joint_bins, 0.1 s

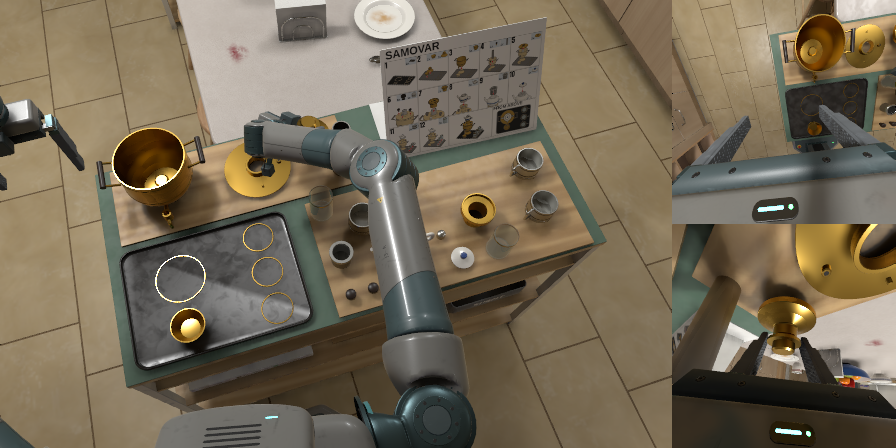R joints 87 14 -119 61 -125 71 -69, 862 -265 90, 49 -51 -71, 72 69 0, 59. L joints 115 35 -102 74 -71 97 -141, 697 273 406, 0 0 -100, 0 -100 0, 128. Torso joints 752. Base. Camera 52 -95 1294, 40 -12 -91, -29 -96 0

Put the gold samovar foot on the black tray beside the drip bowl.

131 127 128 142 126 133 134 97 128 128 128 128 128 128 128 255 128 128 128 128
